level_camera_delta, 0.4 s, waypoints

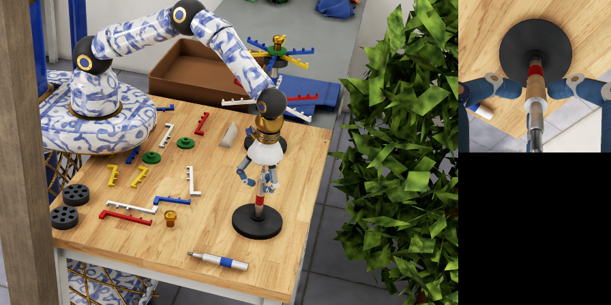R 158 1004 1382, 0 100 0, 100 0 -6, 31, tips 0 -23 133, 20 12 133, -21 12 133. Base. Camera 1132, 4 55 84, 100 -7 0

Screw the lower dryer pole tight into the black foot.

R499500501501395500499t500500500i499500500m500500500 B500500500
